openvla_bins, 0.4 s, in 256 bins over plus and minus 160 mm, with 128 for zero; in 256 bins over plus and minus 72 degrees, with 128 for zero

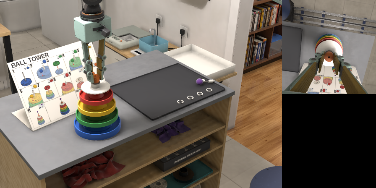R -183 -76 1673, -1 87 50, -79 30 -54, 32. Base. Camera 1888, 1 -86 -50

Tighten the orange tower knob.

128 128 128 127 183 160 0 128 128 128
